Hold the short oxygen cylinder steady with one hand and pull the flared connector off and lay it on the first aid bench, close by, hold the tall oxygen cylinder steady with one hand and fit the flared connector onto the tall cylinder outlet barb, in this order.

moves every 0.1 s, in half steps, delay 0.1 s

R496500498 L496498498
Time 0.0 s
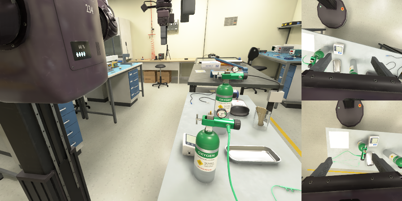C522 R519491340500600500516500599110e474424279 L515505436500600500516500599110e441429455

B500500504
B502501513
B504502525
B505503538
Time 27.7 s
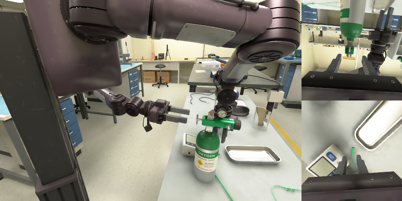C522 R571609387501600501564500423026e552501326 L530566369593506463537500593056e414554449

R490562492500534500500
R493562497500520500500
R496554498500508500500
R499538498
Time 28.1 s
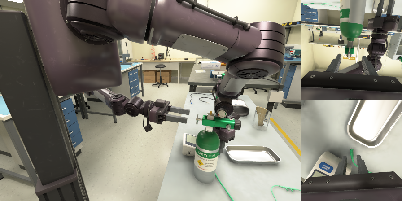C522 R570622385500600500544500410026e549509329 L530566369593506463537500593056e414554449

R497522499
R498510501
R497506499
hold
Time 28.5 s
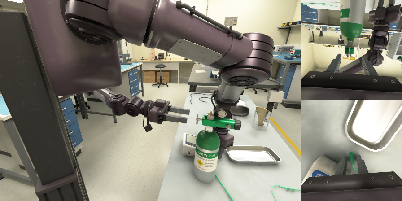C522 R570629385500600500544500410026e548513331 L530566369593506463537500593056e414554449

hold
hold
R499498498499500498474
hold
hold
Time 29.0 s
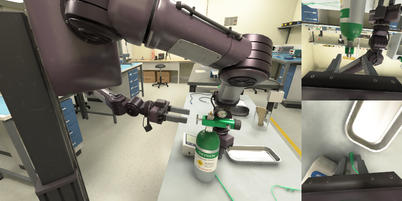C522 R570629385501600500544499410026e548513331 L530566369593506463537500593056e414554449

hold
hold
hold
hold
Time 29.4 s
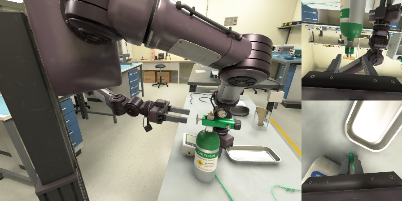C522 R570629385501600499544499410010e548513331 L530566369593506463537500593056e414554449

hold
R497490499 L498498501
R497480499 L499496506501500502500
R498460501 L501490516502498503500
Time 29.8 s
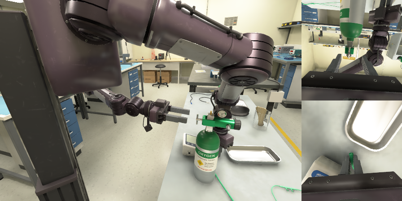C522 R570628385501600499544499410009e548513331 L530566369593506463537500593056e414554449

R498436501500498500500 L504484526502498503500
R509414499500492500500 L507480538502498506500
R521404499501482502500 L512474549503496508500
R532400501499474503500 L518468555504494510500
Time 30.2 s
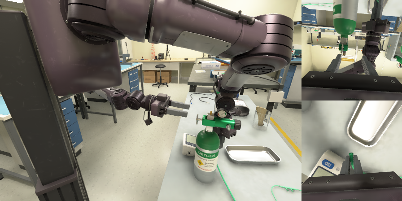C522 R571613385501600500548499412009e551506326 L532562376593511465536500593056e413552453

R539402502498468501500e511440503 L523464559505494511500
R542400499498466501500e509436506 L528462563506494513500
R538398500500466500500 L531462561503494512500
R531396500500466500500 L535462556503496512500
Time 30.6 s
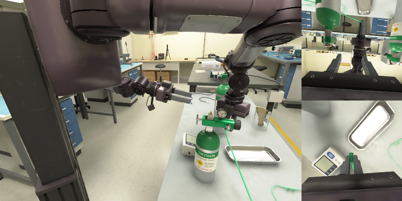C522 R580591386500600500568500426009e553492324 L538554389593520469531500595056e415549460

R524394497500466500500e499428503 L539464554505496511500
R518392495500466500500e495420503 L542462552505494511500
R512392497498466501500e490422506 L545464549503494512500
R507392493498468501500e487430506 L545464545503494512500
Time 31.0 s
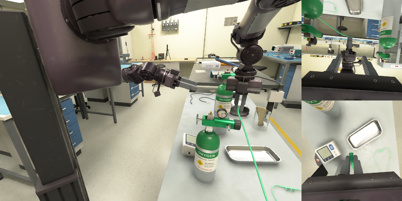C522 R586568385501600500585500447009e553476323 L547547401592530474528500596056e422545466

R504390495500468500500e481422507 L544466541502496511500
R501398494500472500500e479430508 L539474532504496510500
R500406496499474498500e477436512 L532478525503496508500
R498428494498480501500e479450516 L522482517500498504500
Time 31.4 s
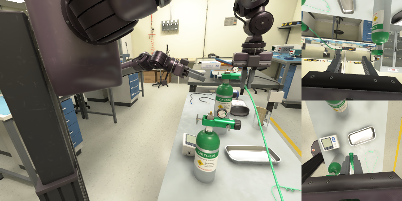C522 R587544384501600500595499468009e549460322 L557540410590537478524500597056e433543469

R498452497498486501500 L513490509502500503500
R497474499 L506494506501500502500
R497490499500498500500
hold
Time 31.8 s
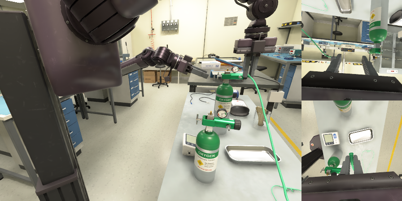C522 R587535384500600499597500476009e546452323 L560538412589539478523500597056e438542469

hold
hold
hold
R497500499
hold
